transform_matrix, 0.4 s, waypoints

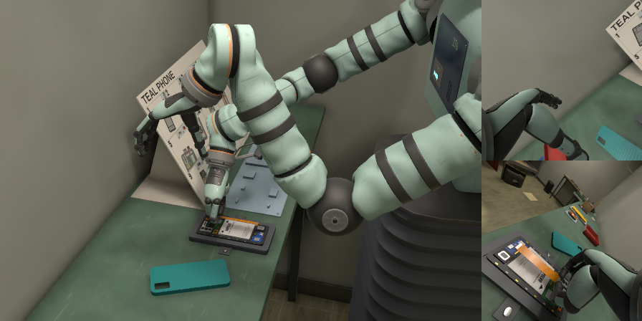R 487 40 35, -1 -1 -100, 21 98 -1, 1, tips 15 28 91, 16 47 91, 5 37 53. L 535 189 284, 0 0 -100, -100 0 0, 81, tips 13 10 103, 18 -89 104, 3 -90 105. Base. Camera 346 899 695, 9 -86 -51, -99 -11 1
right matrix: -0.977 0.214 -0.009 0.487 0.214 0.977 -0.010 0.040 0.007 -0.012 -1.000 0.035; gripper: 0.001; thumb: 0.015 0.028 0.091; index: 0.016 0.047 0.091; middle: 0.005 0.037 0.053
left matrix: 0.000 -1.000 -0.002 0.535 -1.000 0.000 0.000 0.189 0.000 0.002 -1.000 0.284; gripper: 0.081; thumb: 0.013 0.010 0.103; index: 0.018 -0.089 0.104; middle: 0.003 -0.090 0.105
base: 0.000 0.000 0.000

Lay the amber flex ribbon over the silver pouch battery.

right matrix: -0.978 0.209 -0.008 0.488 0.209 0.978 -0.017 0.044 0.004 -0.018 -1.000 0.025; gripper: 0.000; thumb: 0.015 0.035 0.087; index: 0.017 0.042 0.089; middle: 0.005 0.037 0.052
left matrix: 0.000 -1.000 -0.001 0.535 -1.000 0.000 0.001 0.188 -0.001 0.001 -1.000 0.284
